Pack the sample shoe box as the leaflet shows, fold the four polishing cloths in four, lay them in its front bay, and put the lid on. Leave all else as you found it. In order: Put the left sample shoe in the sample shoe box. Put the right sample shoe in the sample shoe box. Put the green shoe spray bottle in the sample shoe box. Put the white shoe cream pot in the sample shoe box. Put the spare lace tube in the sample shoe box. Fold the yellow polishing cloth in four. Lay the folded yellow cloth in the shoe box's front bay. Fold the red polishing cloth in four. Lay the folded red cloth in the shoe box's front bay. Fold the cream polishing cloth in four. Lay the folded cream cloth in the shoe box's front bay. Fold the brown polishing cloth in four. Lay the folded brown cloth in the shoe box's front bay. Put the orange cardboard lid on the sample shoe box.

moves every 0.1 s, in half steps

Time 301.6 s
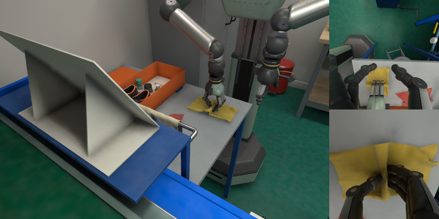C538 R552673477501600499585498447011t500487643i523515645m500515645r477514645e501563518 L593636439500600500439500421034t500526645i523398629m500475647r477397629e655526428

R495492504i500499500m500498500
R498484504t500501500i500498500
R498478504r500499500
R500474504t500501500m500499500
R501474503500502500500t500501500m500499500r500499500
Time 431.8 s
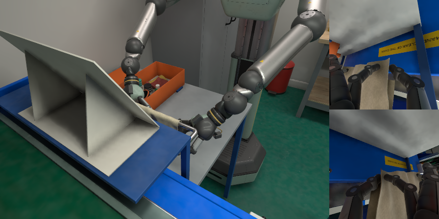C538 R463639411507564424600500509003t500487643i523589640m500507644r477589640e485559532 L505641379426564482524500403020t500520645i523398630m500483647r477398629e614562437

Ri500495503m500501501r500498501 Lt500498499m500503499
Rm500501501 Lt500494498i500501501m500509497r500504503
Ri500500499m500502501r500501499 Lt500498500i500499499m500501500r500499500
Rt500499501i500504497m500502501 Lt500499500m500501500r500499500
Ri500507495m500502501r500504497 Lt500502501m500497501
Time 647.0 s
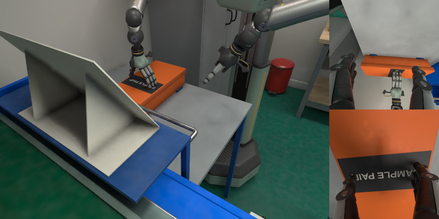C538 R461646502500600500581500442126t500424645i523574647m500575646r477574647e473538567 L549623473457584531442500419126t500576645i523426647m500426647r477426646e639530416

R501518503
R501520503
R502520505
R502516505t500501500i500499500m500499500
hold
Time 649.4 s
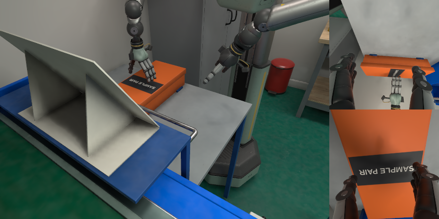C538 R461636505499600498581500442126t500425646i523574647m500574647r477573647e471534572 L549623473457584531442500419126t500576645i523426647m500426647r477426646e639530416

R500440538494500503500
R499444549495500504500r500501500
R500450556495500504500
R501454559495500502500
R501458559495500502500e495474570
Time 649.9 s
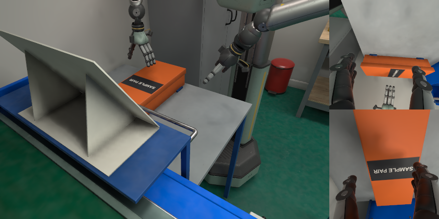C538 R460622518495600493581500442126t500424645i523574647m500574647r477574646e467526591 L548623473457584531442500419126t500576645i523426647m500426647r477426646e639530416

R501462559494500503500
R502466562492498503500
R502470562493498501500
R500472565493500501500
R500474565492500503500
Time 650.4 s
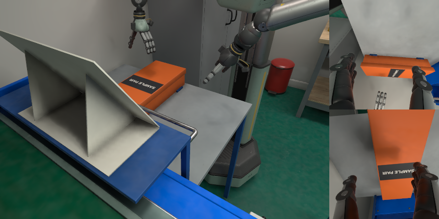C538 R460613535493599485582497443126t500424645i523574647m500574647r477574647e468522613 L548623473457584531442500419126t500576645i523426647m500426647r477426646e639530416

R501480564493500501500
R502484557493500501500
R503488547
R503492533497500501500
R502496517
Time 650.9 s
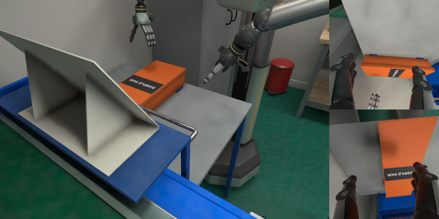C538 R460610547492598481582495443126t500424645i523574647m500574647r477574647e474523632 L548623473457585531442500419126t500576645i523426647m500426647r477426646e639530416

hold
L502500501
hold
hold
hold
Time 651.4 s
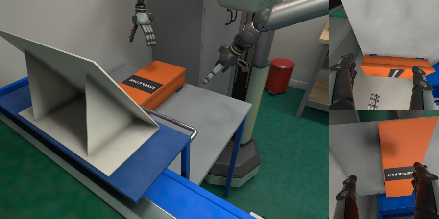C538 R460610547492598481582495443126t500424645i523574647m500574647r477574647e474523632 L548623473457585531442500419126t500576645i523426647m500426647r477426646e639530416

hold
hold
hold
hold
hold
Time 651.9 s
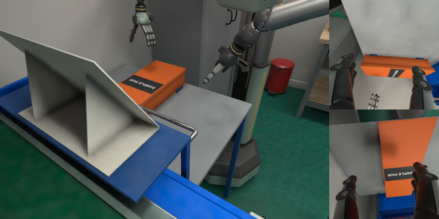C538 R460610547492598481582495443126t500424645i523574647m500574647r477574647e474523632 L548623473457585531442500419126t500576645i523426647m500426647r477426646e639530416

done
